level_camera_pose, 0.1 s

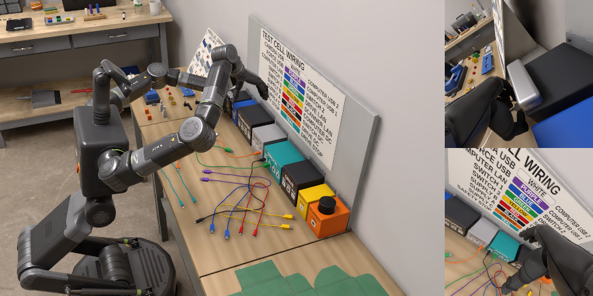R 97 808 1420, 0 100 0, 93 0 35, 96, tips 15 -12 123, 21 106 124, 4 106 125, -13 107 122, -28 104 102. L 1 1148 1891, 16 98 9, 35 3 -94, 11, tips 17 -29 107, 17 -66 108, 6 -43 74, -10 -41 64, -22 -40 58. Base. Camera 1183, 0 59 81, 100 0 0
R524702605500600500593500535096t500500500i500500500m500500500r500500500l500500500 L500787723516598509535503406011t500500500i500500500m500500500r500500500l500500500 B500500500

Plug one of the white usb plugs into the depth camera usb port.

L498788721527596511535501406011t499500500i499499501r500500501l500500502
